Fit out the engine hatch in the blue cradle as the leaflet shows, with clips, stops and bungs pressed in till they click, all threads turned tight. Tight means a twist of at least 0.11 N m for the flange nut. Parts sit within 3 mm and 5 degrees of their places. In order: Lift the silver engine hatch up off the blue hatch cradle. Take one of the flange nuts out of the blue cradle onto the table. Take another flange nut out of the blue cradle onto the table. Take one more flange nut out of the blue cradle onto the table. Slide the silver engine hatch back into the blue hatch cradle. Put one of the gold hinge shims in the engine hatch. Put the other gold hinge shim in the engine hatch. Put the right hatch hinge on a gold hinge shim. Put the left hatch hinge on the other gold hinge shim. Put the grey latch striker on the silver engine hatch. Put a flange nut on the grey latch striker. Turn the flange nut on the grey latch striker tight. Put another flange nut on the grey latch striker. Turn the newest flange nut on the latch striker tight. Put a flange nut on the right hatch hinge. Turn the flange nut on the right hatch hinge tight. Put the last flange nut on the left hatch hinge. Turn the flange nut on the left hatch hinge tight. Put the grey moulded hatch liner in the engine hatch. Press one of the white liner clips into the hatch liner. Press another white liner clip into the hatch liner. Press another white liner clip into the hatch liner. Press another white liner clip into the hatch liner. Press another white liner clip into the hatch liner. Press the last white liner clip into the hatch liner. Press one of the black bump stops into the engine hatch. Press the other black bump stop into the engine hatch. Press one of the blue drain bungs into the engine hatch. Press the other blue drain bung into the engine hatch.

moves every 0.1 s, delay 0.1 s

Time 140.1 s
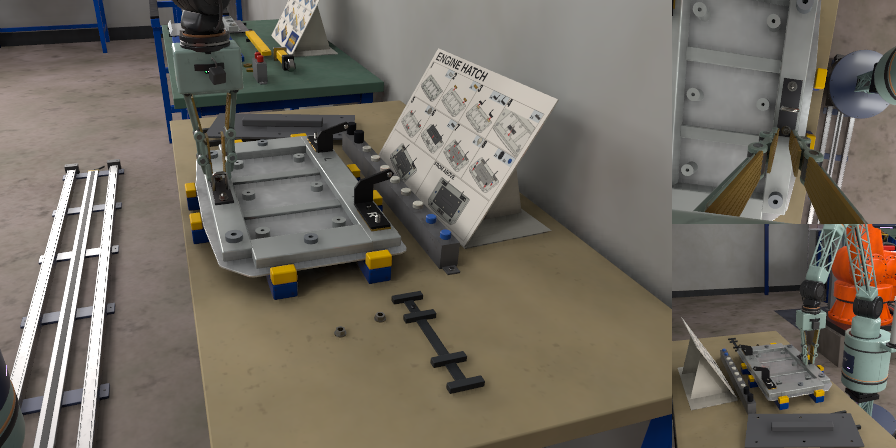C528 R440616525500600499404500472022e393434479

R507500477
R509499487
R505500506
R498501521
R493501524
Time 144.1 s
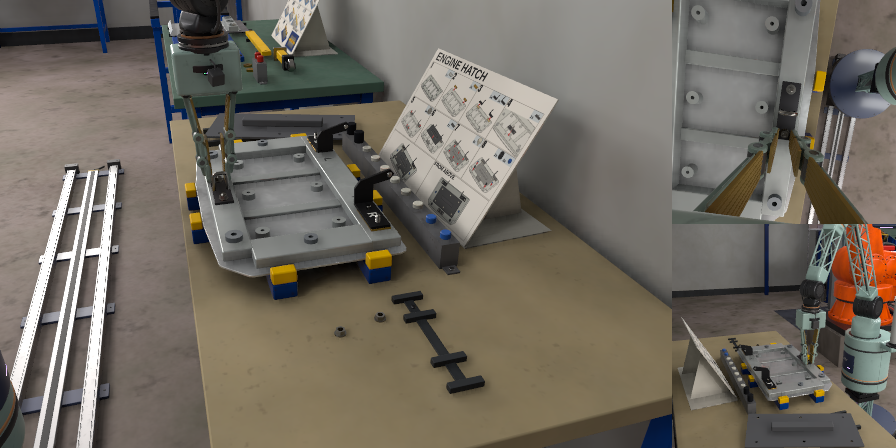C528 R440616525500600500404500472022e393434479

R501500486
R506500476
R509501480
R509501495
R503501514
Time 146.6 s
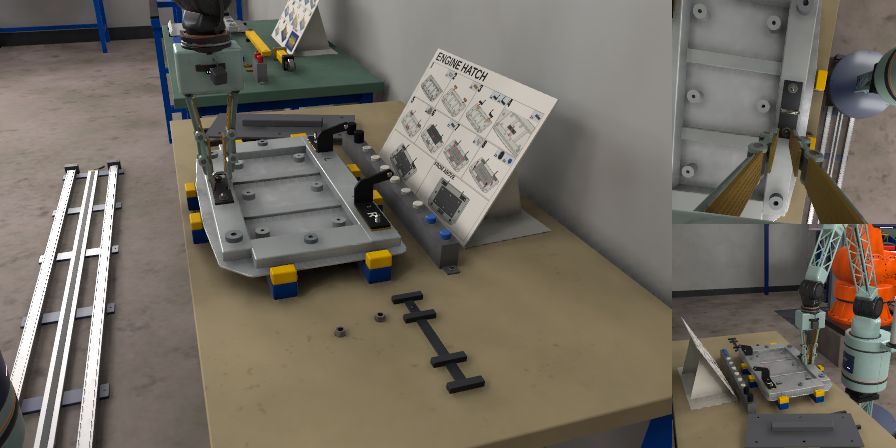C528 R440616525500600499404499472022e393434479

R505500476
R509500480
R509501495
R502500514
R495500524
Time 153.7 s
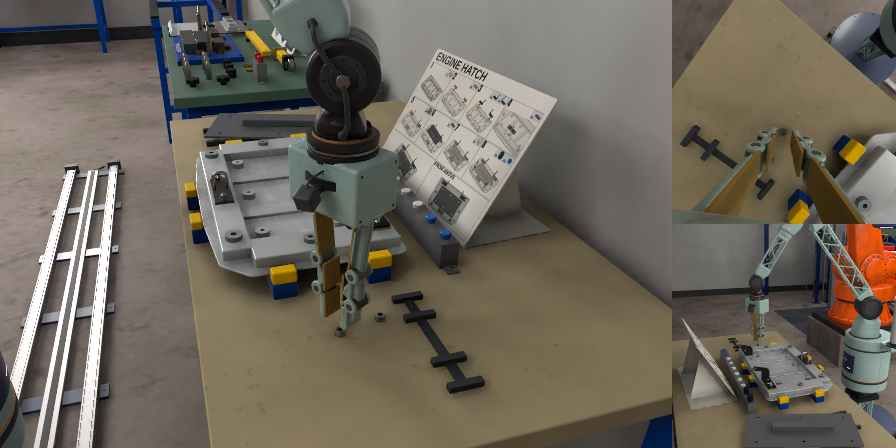C528 R502626422499600501427499569027e434445422

hold
hold
R501502500500504500500
R501504499500508500500
R501507499500514500500
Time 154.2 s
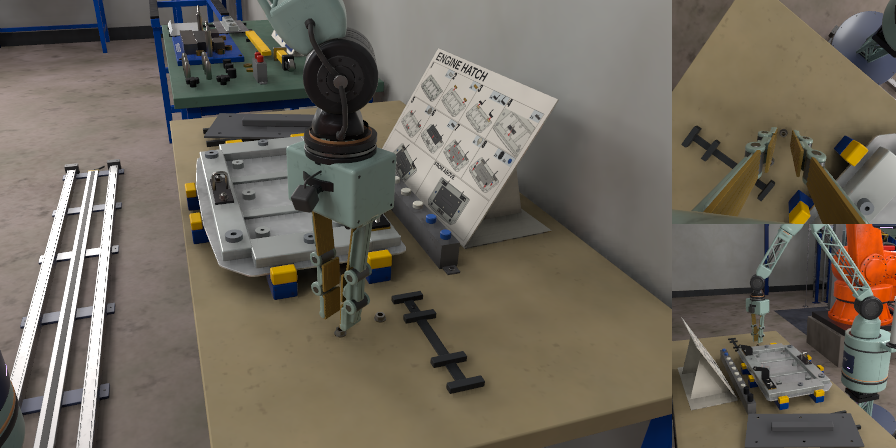C528 R502626422500600500429500570027e433445423

R500508500500517500500
R500509500500516500500
R500508500499512500500
R500508500500507500500
R500507500
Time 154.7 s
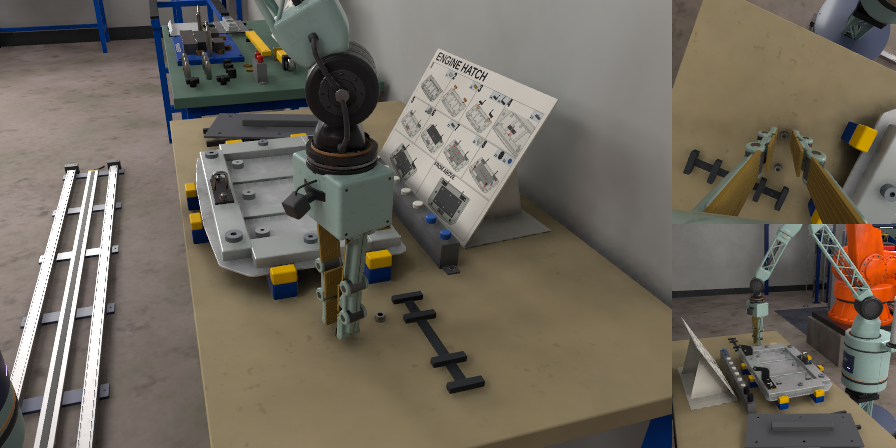C528 R502630422500600500448500586027e436448423

R500504499
R500501500500500500472
hold
hold
hold
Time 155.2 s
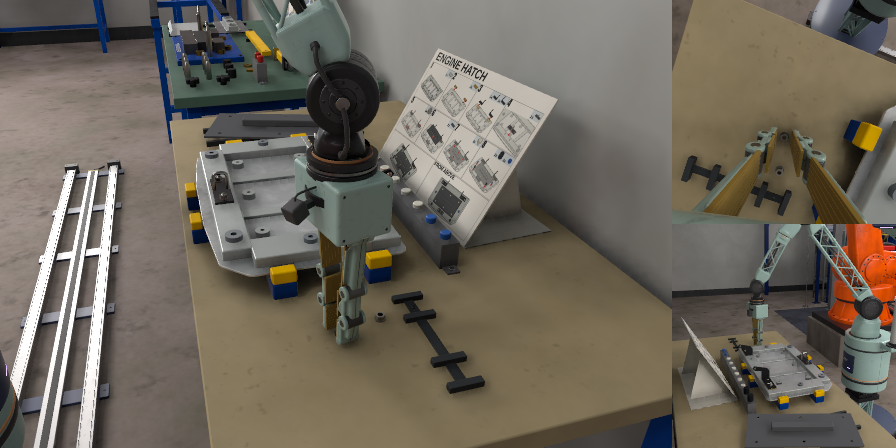C528 R502632422500600500451500587024e438449422

hold
hold
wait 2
R500494500
R501487502500499500500
R503480512500493500500
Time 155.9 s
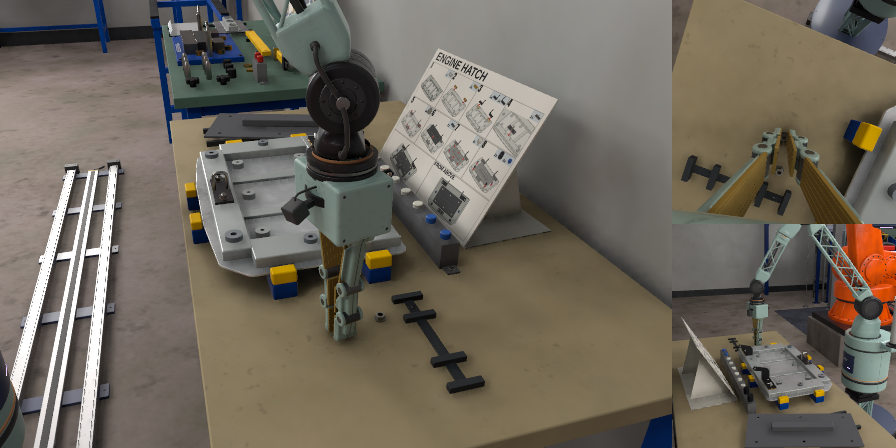C528 R502631422500600500450500587012e436447422

R507479525500486500500
R511478539499475500500
R515476548500466500500
R516475553500461501500
R517474554501460501500
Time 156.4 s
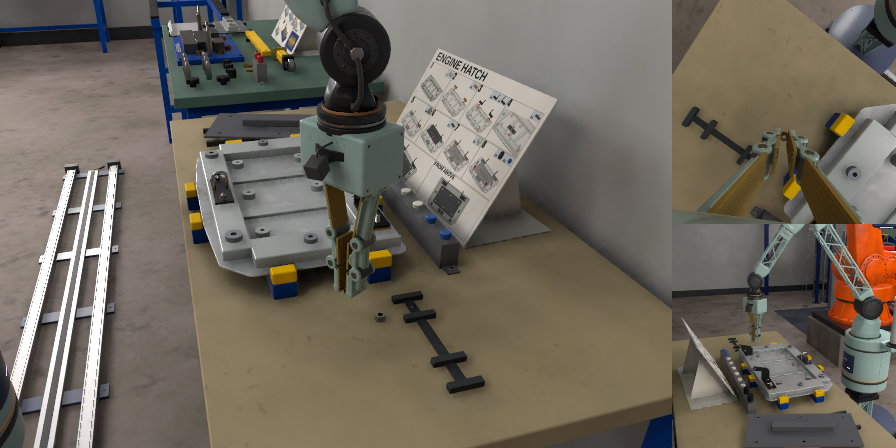C528 R507619439500600499420501560012e431444434

R517475555502460500500
R517475555502460500500
R516480553502462500500
R515486549502466500500
R512498540502474500500
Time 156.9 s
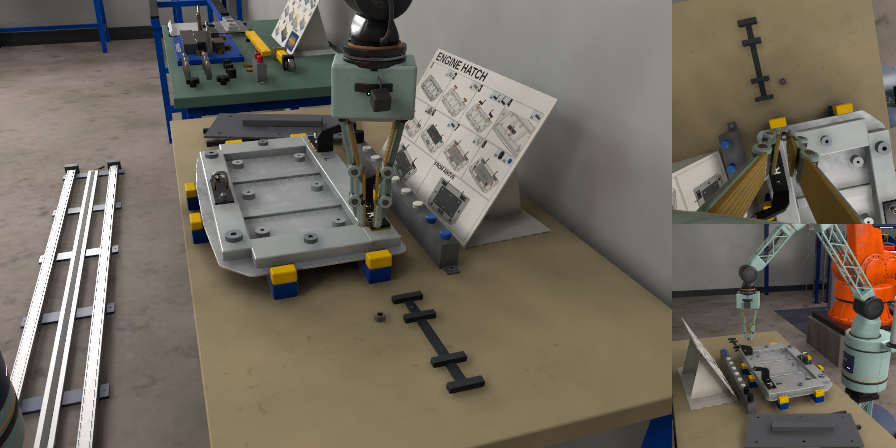C528 R515607464500600498400500500012e429444446

R509508530502483500500
R506515516502491500500
R503514506
R500508500502499499500
hold
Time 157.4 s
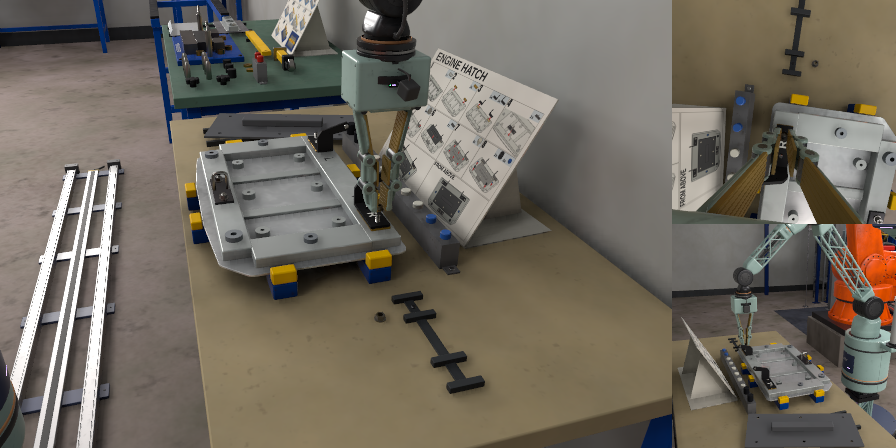C528 R519611478499600499404499471012e434449452

R500500500
hold
hold
hold
R500501500
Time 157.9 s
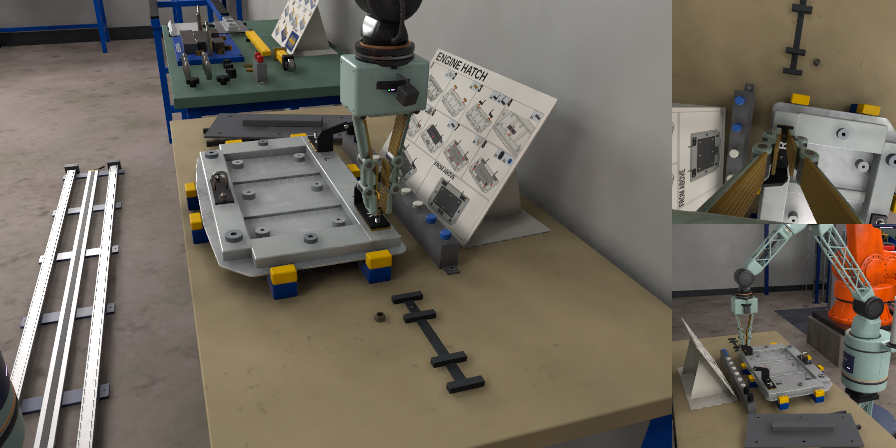C528 R519611478500600500404500471012e433449452

R500502500
R500504500
R500505500
R500505500
R500504500
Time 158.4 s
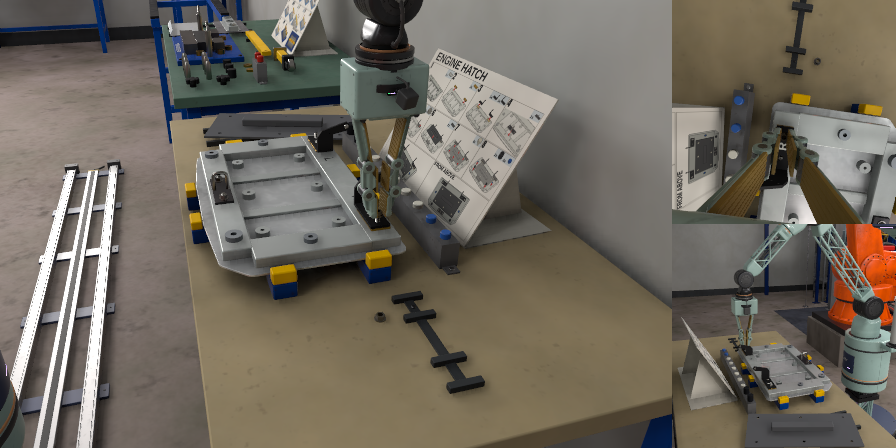C528 R519612478500600500404500471012e434449453

R500504500
R500504500500503500500
R500503500500515500500
R500501500500528499500
R500501500500535499500
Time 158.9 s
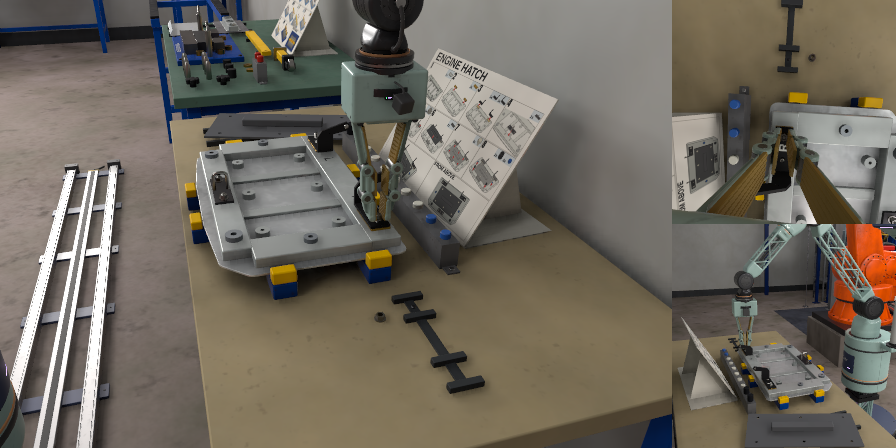C528 R518614478500600500401500485012e435450453

R500501500500536500500
R500501500500536500500
R500501500500536500500
R500501500500536500500
R500501500500536500500
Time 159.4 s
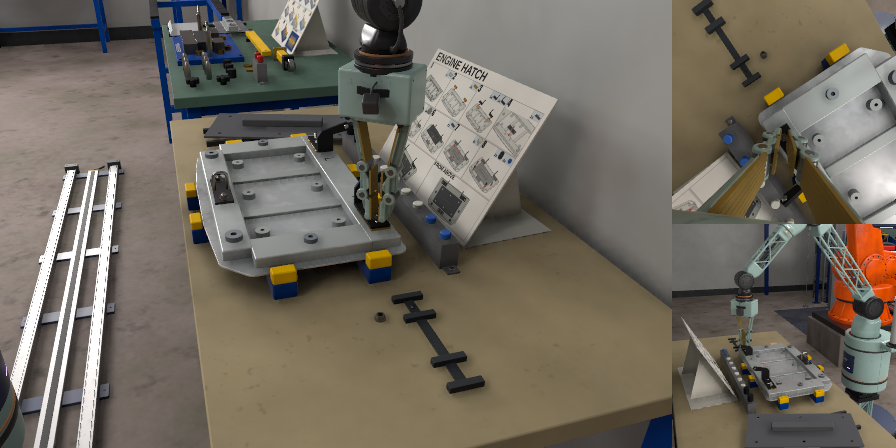C528 R518614478500600500412500548012e435450453

R500501500500536500500
R500501501500536500500
R500501501500536500500
R500501501500536500500
R500501500500536500500
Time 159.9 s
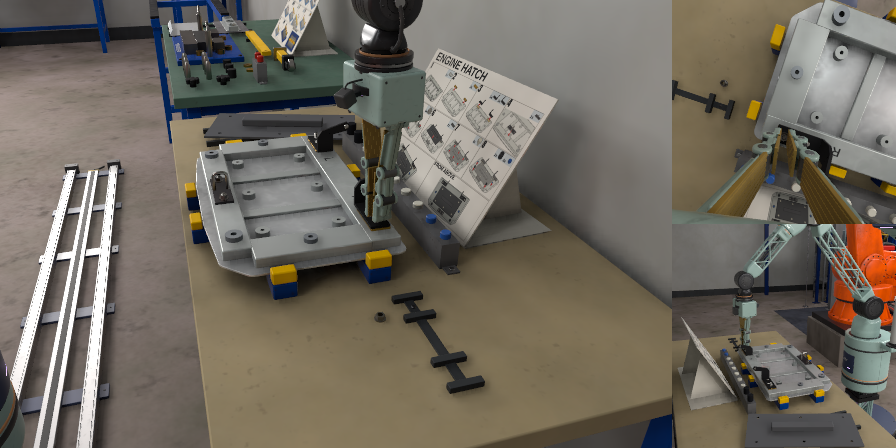C528 R519614478500600499460501592012e435450453

R500501500500536500500
R500501500500536500500
R500501501501534500500
R500501501501522500500
hold
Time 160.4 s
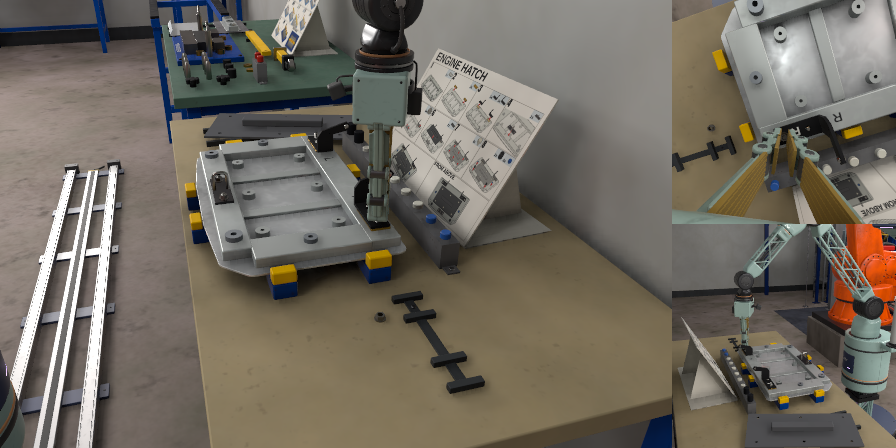C528 R519614478500600500523500597012e435450453

hold
hold
R500501501500499500510
hold
hold
hold
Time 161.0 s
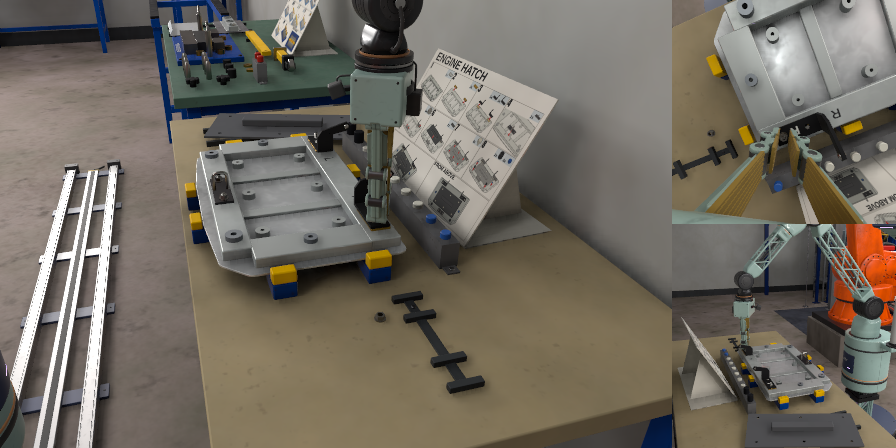C528 R518614478500600500524500597022e435450453

R504500499
R510502497
R512503497
R508502501
R495500505
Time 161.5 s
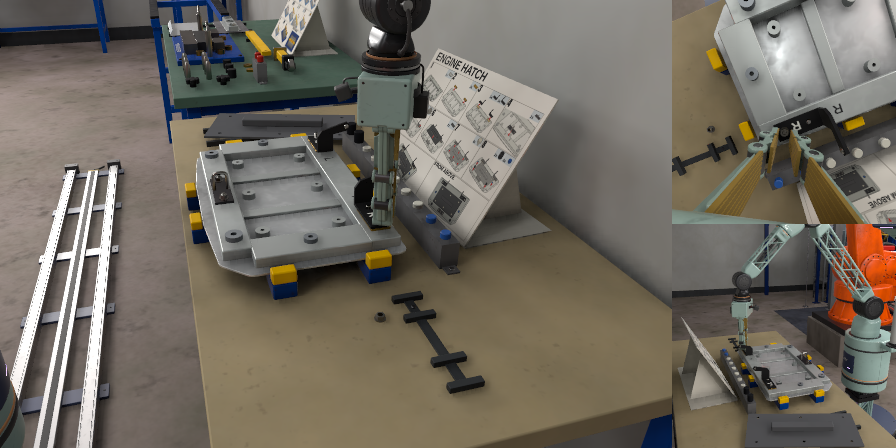C528 R522615477499600500523500597022e438452453

R480500508
R475500505
R484499499
R501500493
R519500491
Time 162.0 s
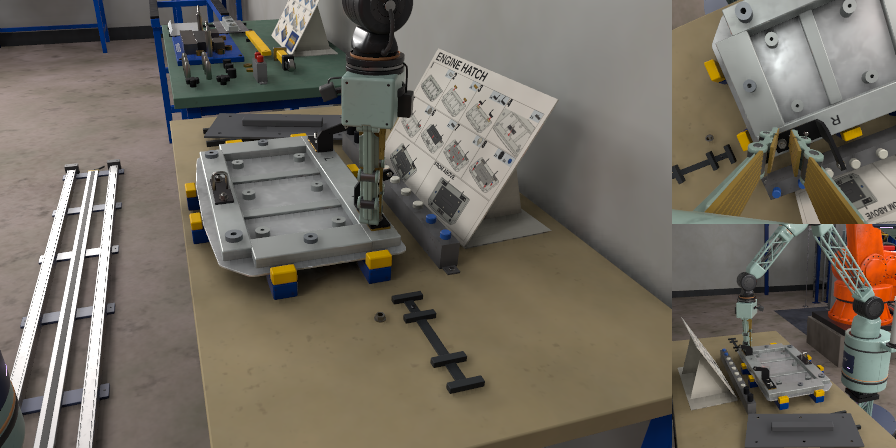C528 R515615479501600500523500597022e433449453

R524501495
R516501501
R498500507
R480500510
R476499505
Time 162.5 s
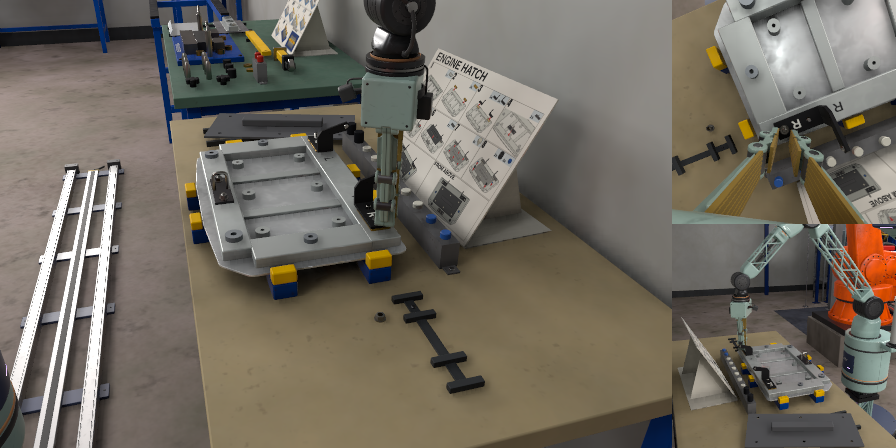C528 R521615478499600500523500597023e436451453

R484499499
R501499493
R519500491
R525501494
R516501501
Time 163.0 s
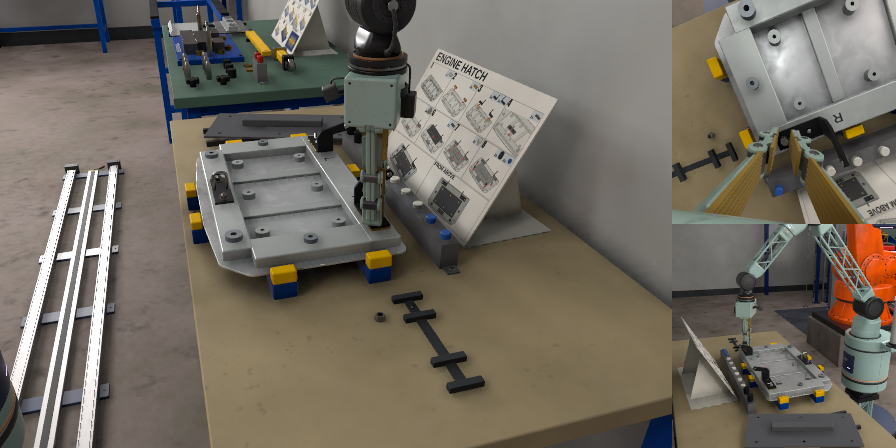C528 R518615477500600500523500597023e435450453

R499500507
R480500510
R476500505
R484499499
R501500493
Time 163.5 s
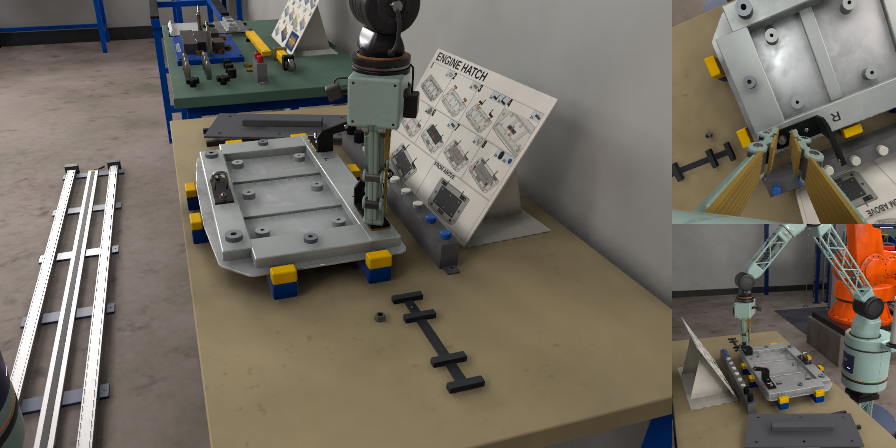C528 R515615479501600500523500597022e433449453

R519500491
R524500495
R516500501
R498500507
R481500510
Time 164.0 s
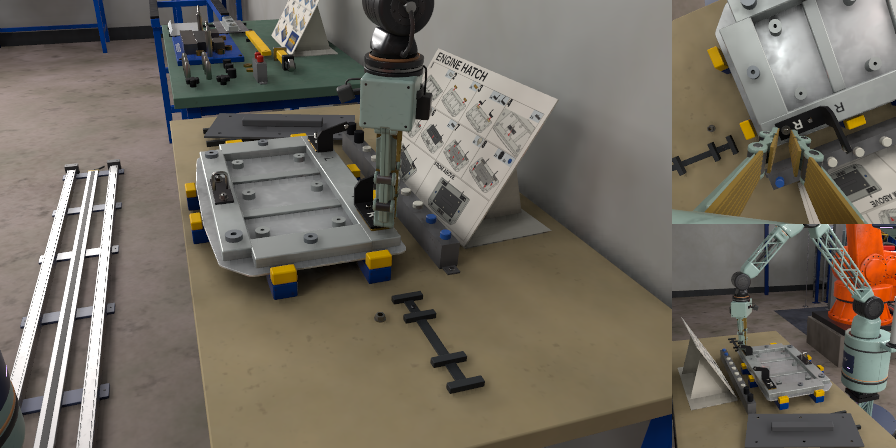C528 R522615477499600500523500597022e437452453

R476500505
R484500499
R501500493
R519500491
R524500494
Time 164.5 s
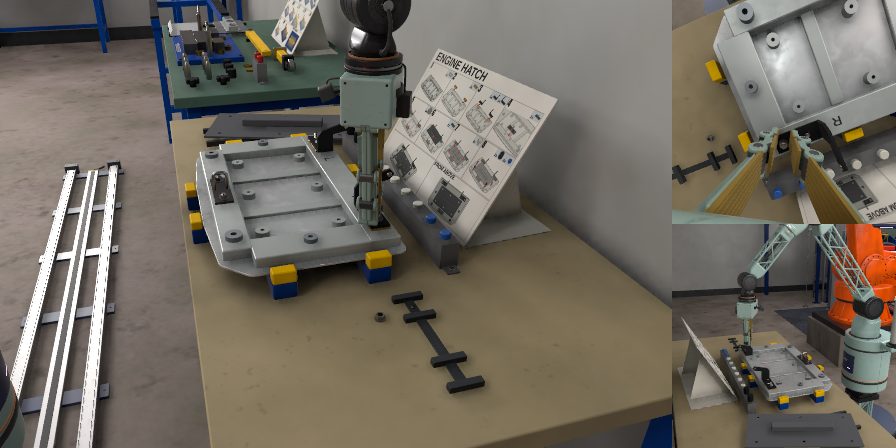C528 R516615478501600500523500597022e434449453

R518501501
R499501508
R481501510
R475499505
R484499499
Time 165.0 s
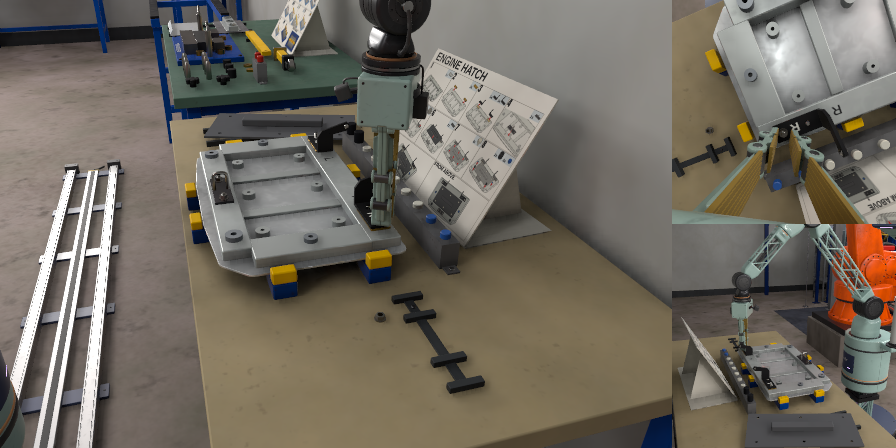C528 R519615478499600500523500597023e436451453

R501500493
R519500490
R524500494
R517502502
R499502508
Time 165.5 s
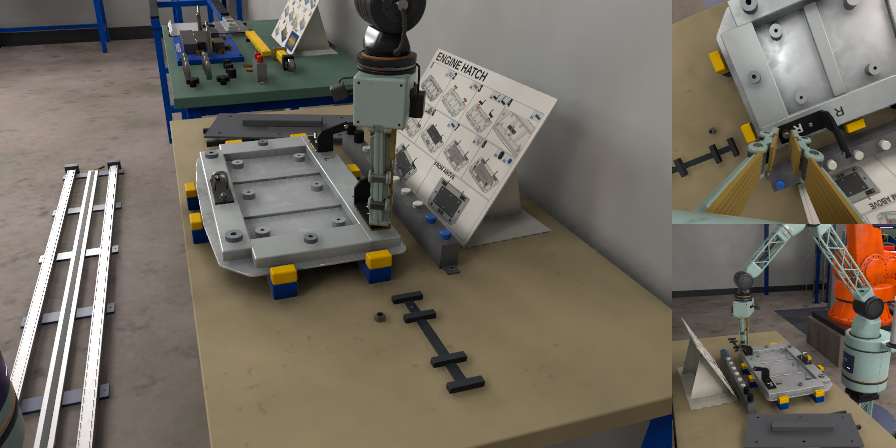C528 R521615476500600500523500597022e437451452

R481501509
R475500505
R483501498
R501501493
R520500491
